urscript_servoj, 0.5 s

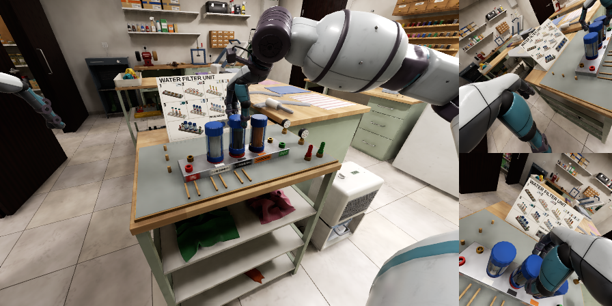R joints 4 100 52 121 77 -82 58, 645 -449 185, 0 1 -100, 94 -33 -1, 63, tips 22 16 153, 33 100 155, 9 100 154. L joints 114 29 -43 95 75 -94 7, 797 49 226, 0 -1 -100, -65 76 -1, 119, tips 21 14 152, 30 -130 154, 6 -130 154. Torso joints 279. Camera 246 -59 390, 64 -56 -52, -66 -75 0
servoj([0.0677, 1.7372, 0.9097, 2.1094, 1.3392, -1.4258, 1.0043]) # right
rq_move(119) # right
set_thumb([0.022, 0.016, 0.153]) # right
set_index([0.033, 0.100, 0.155]) # right
set_middle([0.009, 0.100, 0.154]) # right
servoj([1.9920, 0.4974, -0.7529, 1.6497, 1.3086, -1.6387, 0.1161]) # left
rq_move(0) # left
set_thumb([0.021, 0.014, 0.152]) # left
set_index([0.030, -0.130, 0.154]) # left
set_middle([0.006, -0.130, 0.154]) # left
set_torso([0.279])

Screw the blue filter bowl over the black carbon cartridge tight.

servoj([0.0771, 1.7911, 0.9132, 2.0318, 1.3804, -1.4195, 0.9645]) # right
rq_move(117) # right
set_index([0.033, 0.101, 0.155]) # right
set_middle([0.009, 0.101, 0.155]) # right
servoj([1.9920, 0.4970, -0.7533, 1.6486, 1.3083, -1.6384, 0.1156]) # left
